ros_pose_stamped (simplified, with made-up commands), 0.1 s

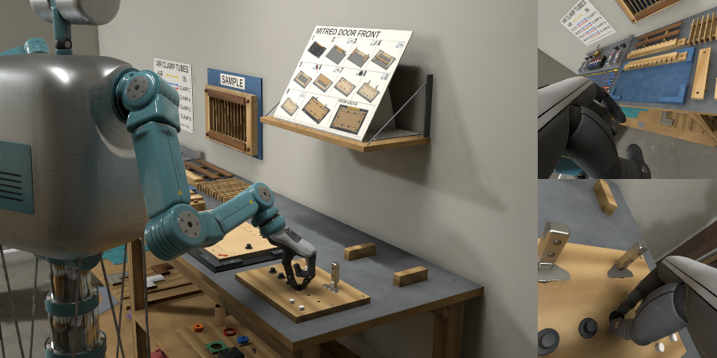R 234 -496 15, 0 0 -100, 18 -98 0, 1, tips 15 34 124, 16 57 126, 6 43 74. L 382 382 316, 0 0 -100, -94 -34 0, 21, tips 16 -22 106, 17 -72 108, 7 -44 74. Base. Camera -1090 -1182 656, 84 49 -25, 50 -87 0
right_pose: {position: {x: 0.2343, y: -0.4957, z: 0.0152}, orientation: {x: -0.996, y: -0.092, z: 0.002, w: 0.001}}
right_gripper: {position: 0.0014}
right_thumb: {thumb_x: 0.0153, thumb_y: 0.0340, thumb_z: 0.1243}
right_index: {index_x: 0.0158, index_y: 0.0574, index_z: 0.1256}
right_middle: {middle_x: 0.0063, middle_y: 0.0435, middle_z: 0.0740}
left_pose: {position: {x: 0.3816, y: 0.3819, z: 0.3158}, orientation: {x: -0.820, y: 0.572, z: 0.001, w: 0.000}}
left_gripper: {position: 0.0207}
left_thumb: {thumb_x: 0.0164, thumb_y: -0.0222, thumb_z: 0.1062}
left_index: {index_x: 0.0166, index_y: -0.0719, index_z: 0.1076}
left_middle: {middle_x: 0.0066, middle_y: -0.0437, middle_z: 0.0740}
base: {forward: 0.0000, left: 0.0000, turn_left: 0.000}

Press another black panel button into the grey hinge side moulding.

right_pose: {position: {x: 0.2340, y: -0.4955, z: 0.0144}, orientation: {x: -0.996, y: -0.092, z: 0.003, w: 0.002}}
right_gripper: {position: 0.0004}
right_thumb: {thumb_x: 0.0163, thumb_y: 0.0463, thumb_z: 0.1207}
right_index: {index_x: 0.0178, index_y: 0.0443, index_z: 0.1210}
right_middle: {middle_x: 0.0063, middle_y: 0.0434, middle_z: 0.0712}
left_pose: {position: {x: 0.3816, y: 0.3818, z: 0.3159}, orientation: {x: -0.820, y: 0.572, z: 0.001, w: 0.001}}
left_gripper: {position: 0.0208}
left_thumb: {thumb_x: 0.0164, thumb_y: -0.0221, thumb_z: 0.1062}
left_index: {index_x: 0.0165, index_y: -0.0720, index_z: 0.1075}
left_middle: {middle_x: 0.0066, middle_y: -0.0437, middle_z: 0.0741}
